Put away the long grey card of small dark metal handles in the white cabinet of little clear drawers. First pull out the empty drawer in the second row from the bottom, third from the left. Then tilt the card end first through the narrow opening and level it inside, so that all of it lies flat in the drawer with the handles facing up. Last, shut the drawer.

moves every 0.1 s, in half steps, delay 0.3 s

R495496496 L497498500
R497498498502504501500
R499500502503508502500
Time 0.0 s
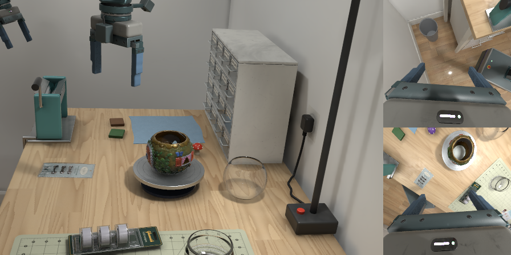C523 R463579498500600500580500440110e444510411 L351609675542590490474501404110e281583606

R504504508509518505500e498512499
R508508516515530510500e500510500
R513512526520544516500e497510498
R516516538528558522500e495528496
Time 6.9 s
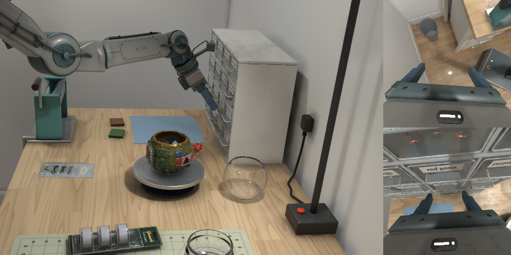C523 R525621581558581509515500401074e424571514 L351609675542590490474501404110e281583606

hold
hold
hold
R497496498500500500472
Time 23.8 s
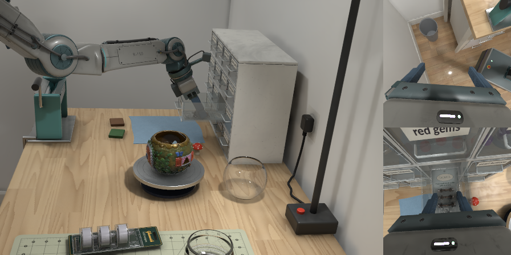C523 R517628580550586507514500401048e423572515 L350609675542590490474501404110e281583606

R495488496
R490474497
R481448495
R469430494
R458420492
R443426491500500497500
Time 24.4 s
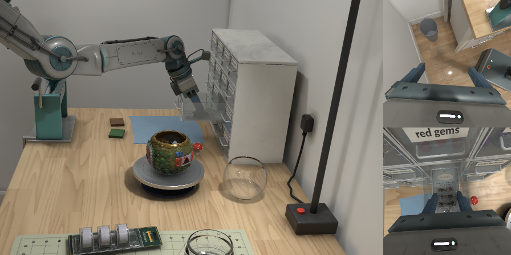C523 R516626580550587507514500401048e422573514 L351609675542590490474501404110e281583606

R427442489
R411462486501500496514
R414488486501500496500
R427510489
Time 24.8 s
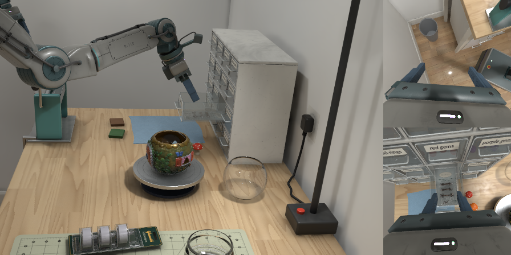C523 R509614579550586507514500401048e419578510 L350609675542590490474501404110e281583606

R458532492
R484544498
R513540500
R529530502
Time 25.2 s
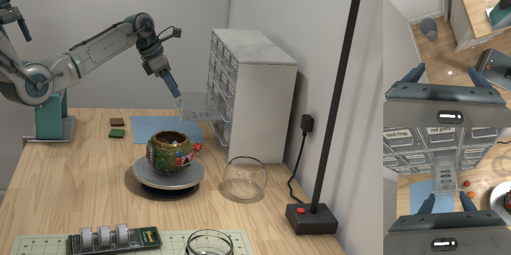C523 R495612577552585507514500401062e410587506 L350609675542590490474501404110e281583606

R548514504
R559504506
R575498508
R585496511
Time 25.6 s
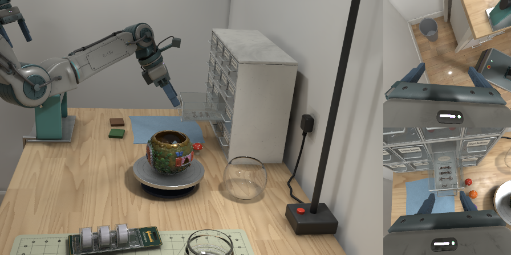C523 R497619577552585507514500401062e409588505 L350609675542590490474501404110e281583606

R593496512
R593496512
R581496510
R568494508
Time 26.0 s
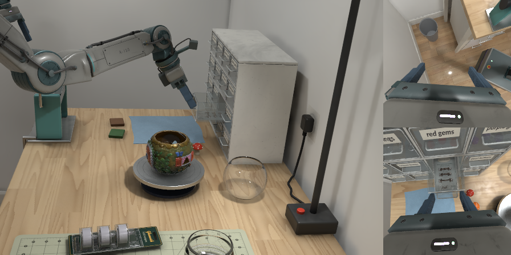C523 R510619579552585507514500401062e417581509 L350609675542590490474501404110e281583606

R550494504
R536494503
R522496502
R510496500
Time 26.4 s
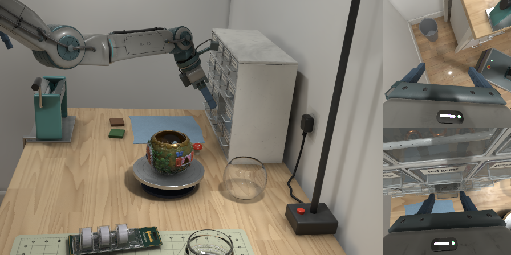C523 R524619581552585507514500401062e426567516 L351609675542590490474501404110e281583606

R504496498
R500496497
hold
hold
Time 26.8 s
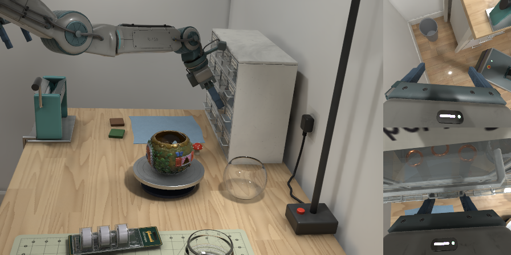C523 R529619582552585507514500401062e430559520 L350609675542590490474501404110e281583606

R494494498
R485492496
R471486495
R455480493500500500540
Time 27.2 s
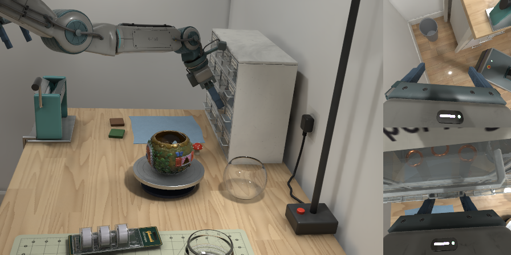C523 R529619582552585507514500401062e431559520 L350609675542590490474501404110e281583606

R437462489499500502540
R421446487500500503540
R414434486499500504540
R414432486499500504540
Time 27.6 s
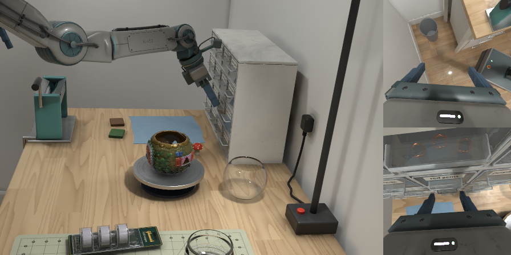C523 R524617581552585507514500401062e428565517 L351609675542590490474501404110e281583606

R433444488499500504521
R453460491
R477478494
R490488497
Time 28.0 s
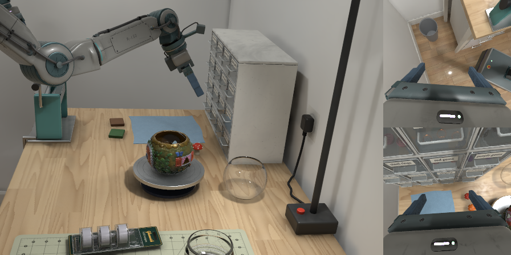C523 R510607579550586507514500401110e421576511 L350609675542590490474501404110e281583606

hold
hold
hold
hold
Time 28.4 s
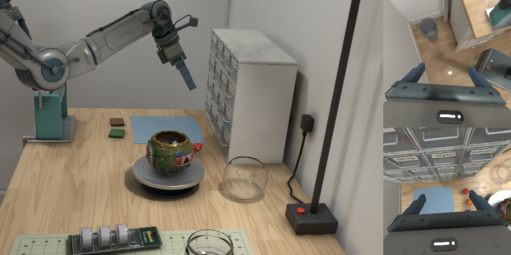C523 R506603578550587507514500401110e419579510 L350609675542590490474501404110e281583606

hold
hold
hold
hold
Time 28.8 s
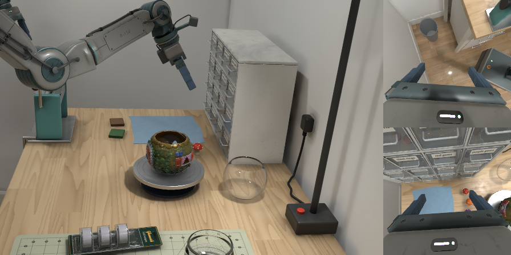C523 R506603578549587507514500401110e419579510 L350609675542590490474501404110e281583606

hold
hold
hold
hold
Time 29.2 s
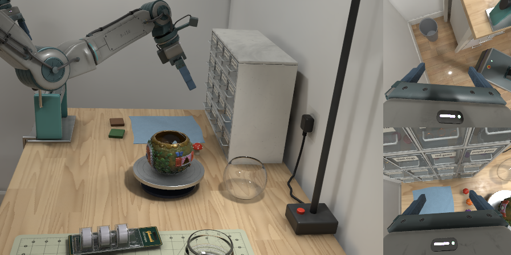C523 R506603578549587507514500401110e419579510 L350609675542590490474501404110e281583606

done
